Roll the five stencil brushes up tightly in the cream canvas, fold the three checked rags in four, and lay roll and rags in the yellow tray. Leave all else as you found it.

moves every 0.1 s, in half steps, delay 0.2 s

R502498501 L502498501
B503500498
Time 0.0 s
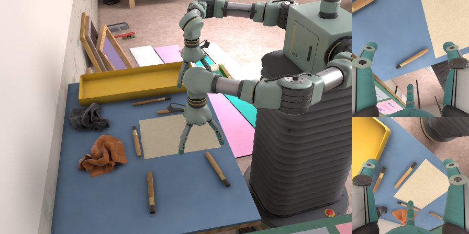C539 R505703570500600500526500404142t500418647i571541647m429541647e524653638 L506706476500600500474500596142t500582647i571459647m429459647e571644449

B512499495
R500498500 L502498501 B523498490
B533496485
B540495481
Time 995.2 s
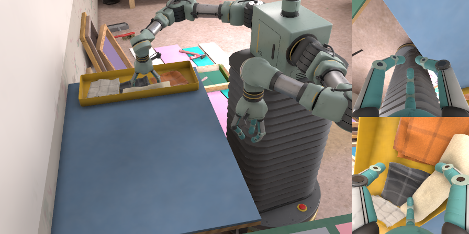C539 R449733613496597525515525404115t500434647i557533646m443532647e492662654 L547694465500600500400500494027t500521646i518489647m481489647e604643426

R503498499i500502500m499503499
hold
hold
hold
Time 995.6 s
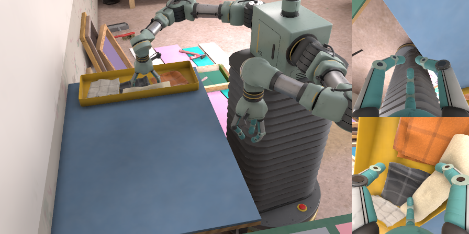C539 R449733613496597525515525404116t500434647i557533647m443532647e492662654 L547694465500600500400500494027t500521646i518489647m481489647e604643426

Ri500501501m499503500
hold
hold
Ri501500500m499503500
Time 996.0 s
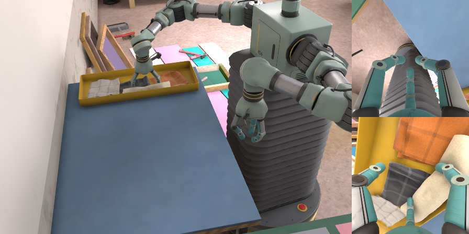C539 R449733613496597525515525404116t500434647i557534647m443533646e492662654 L547694465500600500400500494027t500521646i518489647m481489647e604643426

hold
Ri501500499
hold
hold
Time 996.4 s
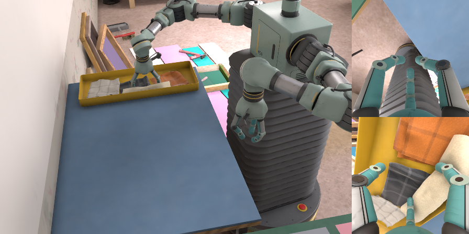C539 R449733613496597525515525404116t500434646i557533647m443533647e492662654 L547694465500600500400500494027t500521646i518489647m481489647e604643426

hold
Ri499500500
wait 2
Rm500503500
hold
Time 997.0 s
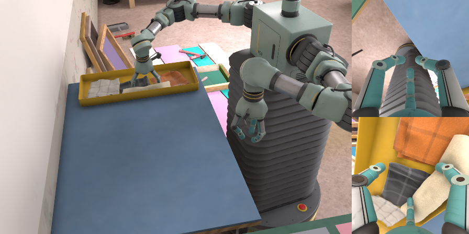C539 R449733613496597525515525404116t500434646i557533647m442533647e492662654 L547694465500600500400500494027t500521646i518489647m481489647e604643426

R501496503
R500496504
R500496509
R499494513503500499500
R500492516m500501500
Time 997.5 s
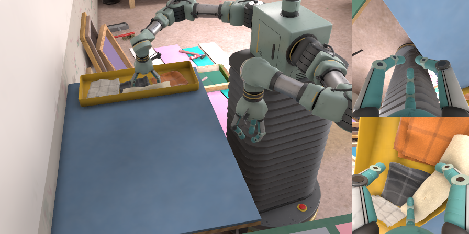C539 R449733613496597525515525404116t500434646i557533647m443534647e492662654 L547694465500600500400500494027t500521646i518489647m481489647e604643426

R498490517m500498500
R499488515500502500500
R499486513m500498500
R500484512
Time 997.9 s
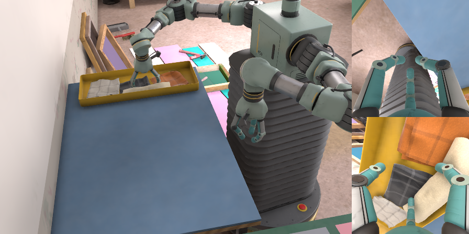C539 R449732616497596526515526405117t500434646i557533647m443535647e493661655 L547694465500600500400500494027t500521646i518489647m481489647e604643426

R500484512
R501482510
R501482510
R501482507498500499500
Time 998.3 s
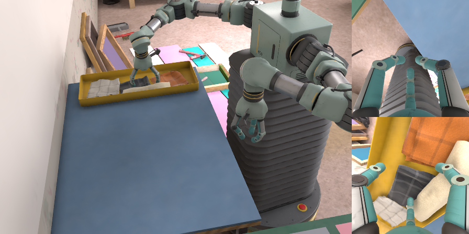C539 R448730618497596526515526405116t500434646i557533647m443533647e493660657 L547694465500600500400500494027t500521646i518489647m481489647e604643426

R502482505497500501500
R501480503
R502480501497500501500
R502480501
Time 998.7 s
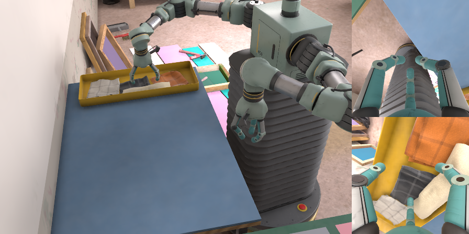C539 R448727619497597525515526404116t500434646i557533647m443533647e494658658 L547694465500600500400500494027t500521646i518489647m481489647e604643426

R504480502497500501500
R504482502497500501500
R502484501
R502488501
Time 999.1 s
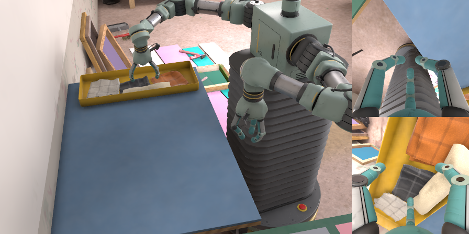C539 R448724619497597524515524404116t500434646i557533647m443533647e494657659 L547694465500600500400500494027t500521646i518489647m481489647e604643426

R502492501498500499500
hold
hold
hold
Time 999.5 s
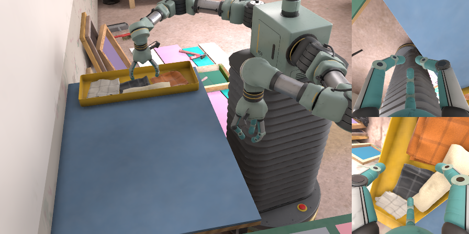C539 R448722619497597523514523404116t500434646i557533647m443533647e495656660 L547694465500600500400500494027t500521646i518489647m481489647e604643426

R509492500497498501500t500493500i506503500m494503500 Lt500507500i506497500m494497500
R520486497496498500500t500485500i514508500m487507500 Lt500515500i513493500m487493500
R532478495493498501500m488507500 Lt500522500i519489500m481489500
R543474492489498499500t500492500 Lt500525500i522487500m478487500
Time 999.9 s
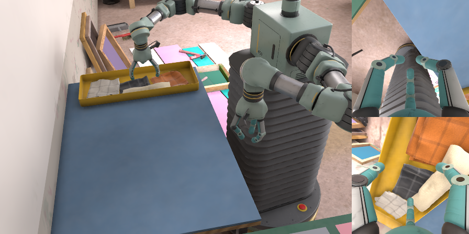C539 R449722619497598522515522404124t500429647i560535647m439535647e495656660 L546694465500600500400500494034t500525647i521488647m479488647e604643426

R552470488488496498500 Lt500526500i524486500m476486500
R558470486488496498500 Lt500526500i524486500m476486500
R563476485488496498500 Lt500526499i524486499m476486499
R567482482490496497500 Lt500521499i519489499m481489499
